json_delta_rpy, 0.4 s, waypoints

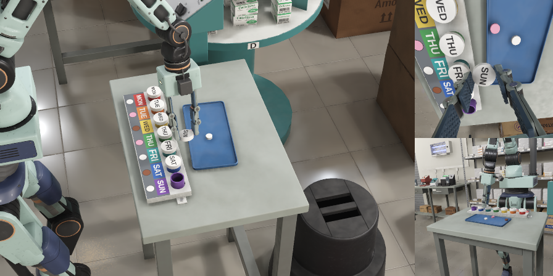R 460 -53 84, 2 -20 -98, 99 15 -1, 39. Camera 226 -1313 1329, 16 69 -71, 97 -24 -1

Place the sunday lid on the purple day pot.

{"arm": {"position": {"x": -41.1, "y": -83.0, "z": 2.4}, "rotation": {"roll": -4.0, "pitch": -0.2, "yaw": 11.7}, "grip": 0.23}}
